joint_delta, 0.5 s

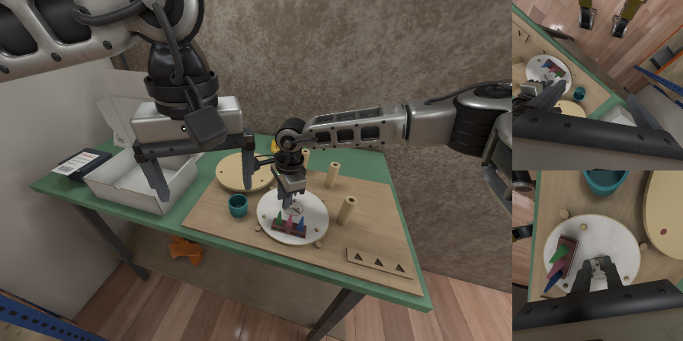R joints 94 37 -111 94 -88 71 -39, 469 -173 65, 0 0 -100, 100 9 0, 24. L joints 105 17 -80 106 -72 100 -89, 341 10 282, 0 0 -100, 0 100 0, 110. Torso joints 401. Base. Camera 123 -18 484, 75 -16 -64, -21 -98 0

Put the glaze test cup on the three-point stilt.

R516331541386554547375500 L501500501499501501500500 T499 B500500500
